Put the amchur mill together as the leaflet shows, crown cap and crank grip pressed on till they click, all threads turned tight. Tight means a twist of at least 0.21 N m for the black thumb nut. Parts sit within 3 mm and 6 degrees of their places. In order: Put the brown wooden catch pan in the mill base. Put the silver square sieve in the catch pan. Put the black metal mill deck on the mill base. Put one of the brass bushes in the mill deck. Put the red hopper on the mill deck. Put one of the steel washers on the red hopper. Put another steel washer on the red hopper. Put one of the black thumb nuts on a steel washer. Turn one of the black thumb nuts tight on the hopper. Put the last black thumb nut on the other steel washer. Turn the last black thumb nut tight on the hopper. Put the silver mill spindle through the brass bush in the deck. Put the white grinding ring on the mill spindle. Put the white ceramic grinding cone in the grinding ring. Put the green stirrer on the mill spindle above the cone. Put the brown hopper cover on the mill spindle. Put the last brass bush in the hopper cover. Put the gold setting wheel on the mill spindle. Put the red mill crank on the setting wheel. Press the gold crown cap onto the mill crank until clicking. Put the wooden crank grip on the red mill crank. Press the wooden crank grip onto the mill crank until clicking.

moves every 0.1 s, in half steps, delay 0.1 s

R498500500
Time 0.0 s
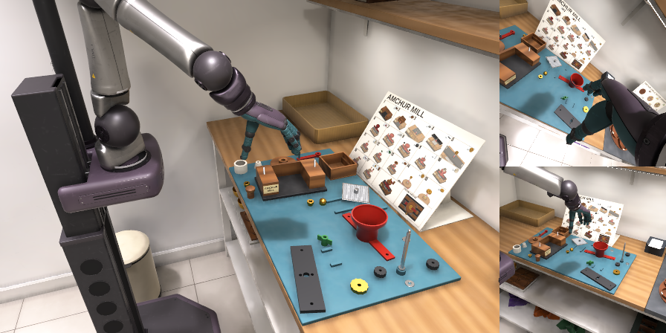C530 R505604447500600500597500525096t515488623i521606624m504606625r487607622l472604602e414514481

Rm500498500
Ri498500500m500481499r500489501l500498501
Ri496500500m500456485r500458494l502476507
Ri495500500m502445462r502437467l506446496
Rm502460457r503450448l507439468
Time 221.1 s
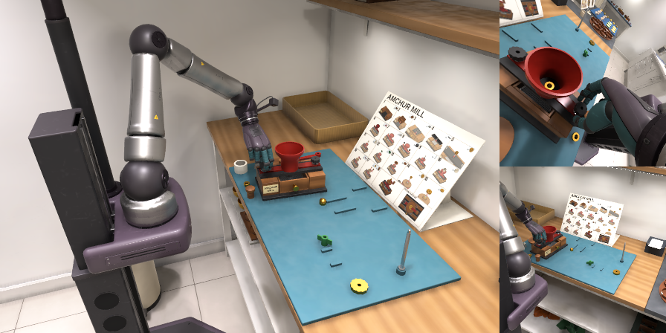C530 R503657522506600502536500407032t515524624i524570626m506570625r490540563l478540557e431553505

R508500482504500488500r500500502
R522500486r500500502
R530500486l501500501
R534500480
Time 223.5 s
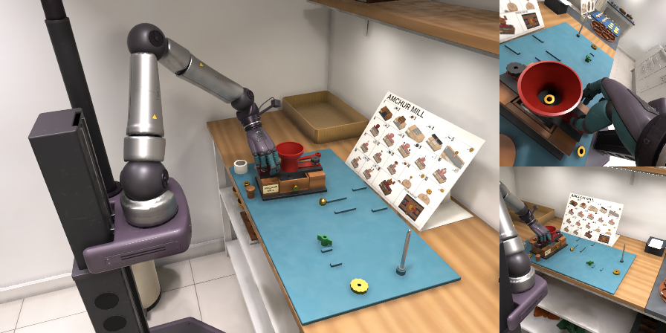C530 R509658517513599505536500407037t521518625i524570626m506570625r490541566l479540559e430552504

R474498466t496508499
R462500476t493506499
R458502494t491502500
R460502510t489497500
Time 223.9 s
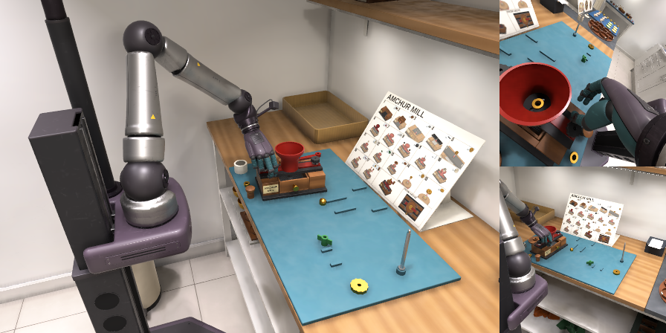C530 R506657512513599505535500406024t523531623i524570626m506570625r490541566l479540559e429550500

R468502524t490493501
R480502534t492490501
R496500536t496488502
R512500534t500489502
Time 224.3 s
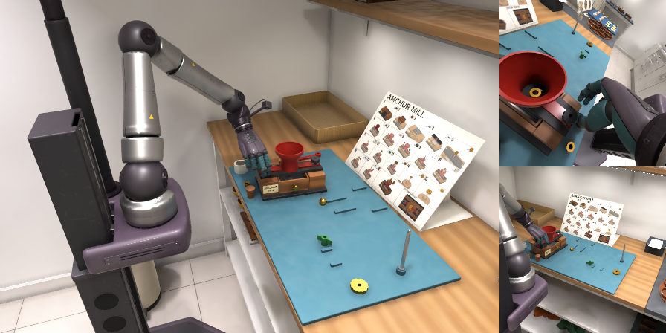C530 R501658516513599505536500407027t510528623i524570626m506570625r490541566l479540559e426550500

R524500524t503492501
R534500512t504496501
R536498498t505499500
R534498486t505502500
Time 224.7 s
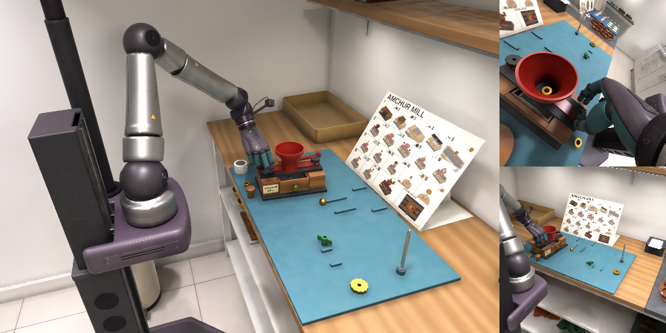C530 R504658520513599505536500407039t510516625i524570626m506570625r490541566l479540559e427552503

R528498474t506505500
R518498462t505509500
R502498458t504511499
R488498458t501513499
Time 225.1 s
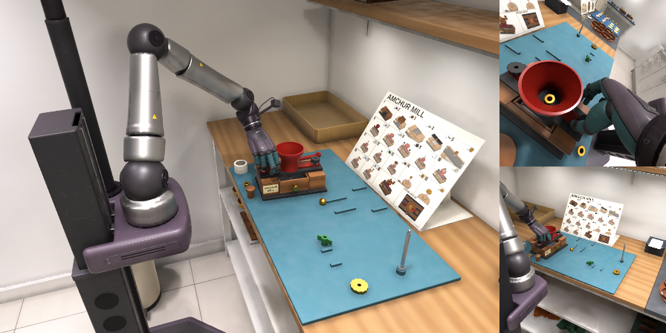C530 R509658517513599505536500407041t518514625i524570626m506570625r490541566l479540559e430552504

R472500464t497513498
R460500476t493510498
R456502492t491504499
R460502510t490498500
